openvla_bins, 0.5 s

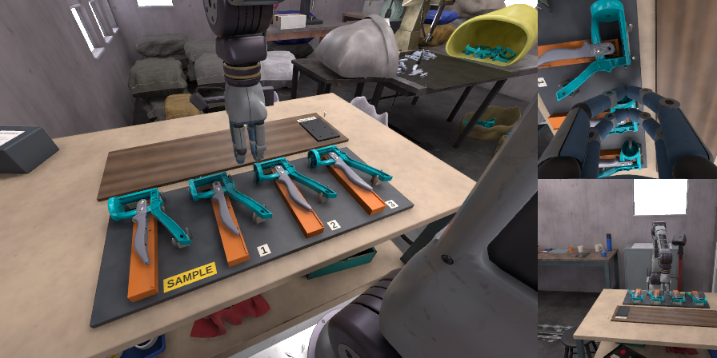R -45 -54 461, -1 74 68, -28 -65 70, 0, tips 19 -9 146, 18 6 146, -18 7 146, -18 -7 146. Base. Head -22 42. Camera 359, 0 -74 -68

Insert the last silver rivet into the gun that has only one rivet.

186 78 182 128 149 147 31 128 126 128 128 131 129 128 131 129 128 125 129 128 128 128 128 128
